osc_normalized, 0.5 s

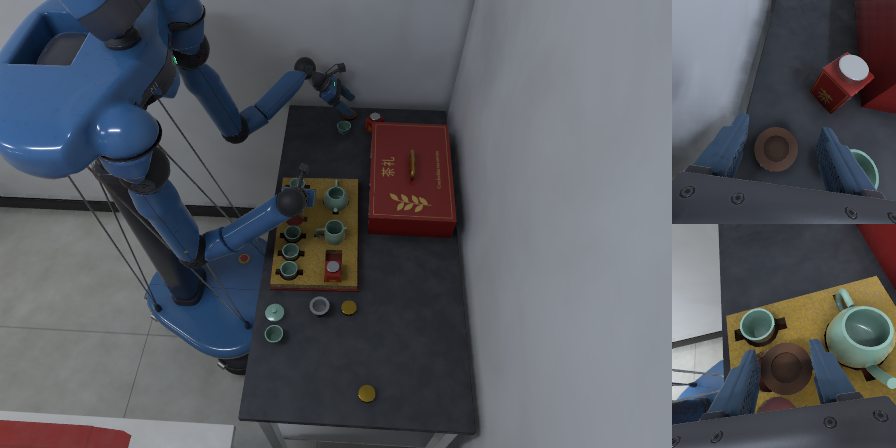R 390 33 96, 5 70 -71, 100 -6 0, 52. L 516 483 58, 71 1 -71, 1 -100 0, 72. Base. Camera 557 -911 1313, -4 56 -82, 100 6 -1

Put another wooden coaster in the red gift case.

[-0.157, 0.057, -0.212, -0.003, 0.000, 0.118, 0.09, -0.003, 0.018, -0.094, -0.007, -0.001, 0.020, -0.52, 0.000, 0.000, 0.000]
